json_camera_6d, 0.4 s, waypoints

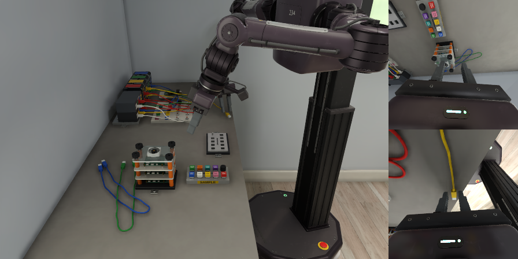R 157 -98 1478, 16 98 9, 95 -18 27, 25. L -2 -12 856, -34 78 52, -26 45 -85, 40. Base. Camera 640, -3 -88 -47
{"right": {"position": [0.157, -0.098, 1.478], "rotation": [-0.283, -0.041, 0.958, 0.946, -0.176, 0.272], "gripper": 0.025}, "left": {"position": [-0.002, -0.012, 0.856], "rotation": [0.903, 0.426, -0.051, -0.262, 0.454, -0.851], "gripper": 0.040}, "base": [0.000, 0.000, 0.000]}

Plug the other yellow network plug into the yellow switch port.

{"right": {"position": [0.159, -0.082, 1.479], "rotation": [-0.267, -0.043, 0.963, 0.952, -0.169, 0.257], "gripper": 0.025}, "left": {"position": [-0.002, -0.012, 0.856], "rotation": [0.904, 0.425, -0.051, -0.262, 0.455, -0.851], "gripper": 0.040}, "base": [0.000, 0.000, 0.000]}
